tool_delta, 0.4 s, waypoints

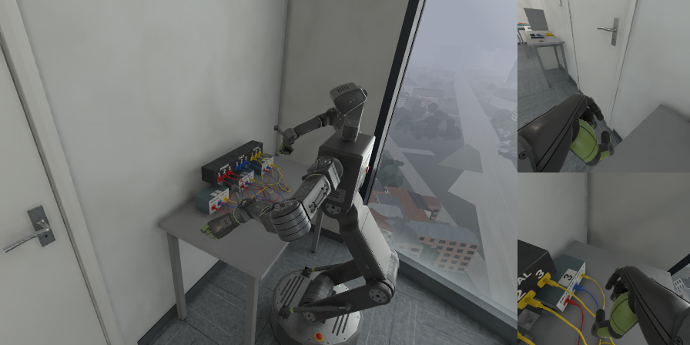R 168 685 1577, -41 90 13, 51 11 86, 25, tips 16 19 107, 17 74 108, 6 44 74, -10 40 66, -21 39 60. L -157 712 858, -41 77 50, 77 0 63, 11, tips 17 -29 107, 18 -66 108, 7 -43 74, -10 -41 66, -21 -39 60. Base. Camera 1609, 2 46 89, 100 -5 0

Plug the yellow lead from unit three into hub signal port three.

R451498465500499500500t500500500i500500500m500500499r500500500l500500500 L500501499500500500500t500500500i499500500m500500500r500500500l500500500 B500500500
